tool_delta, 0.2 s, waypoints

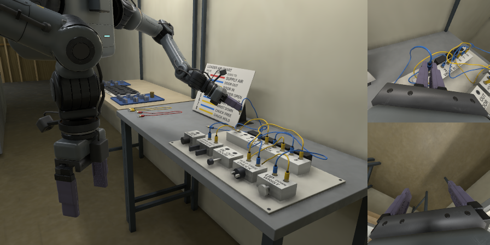R -185 298 477, 0 100 0, 23 0 97, 94. L 235 289 1154, 86 49 -15, -18 0 -98, 11. Base. Camera 456, 0 30 95, 100 -1 0

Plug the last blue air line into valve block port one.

R499500500500500500500 L481512534500506500489 B500500500
